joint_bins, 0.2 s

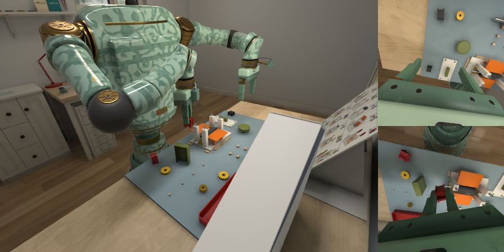R joints 73 12 -83 122 117 -130 -51, 300 -1 152, 0 0 -100, -40 92 0, 21. L joints 60 74 -60 127 114 -110 86, 368 333 160, 0 0 -100, 0 -100 0, 93. Torso joints 328. Base. Camera 712 -423 450, -61 63 -49, 74 67 -7

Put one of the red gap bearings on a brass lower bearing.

140 115 124 110 129 139 161 0 128 128 128 128 128 128 128 215 128 128 128 128
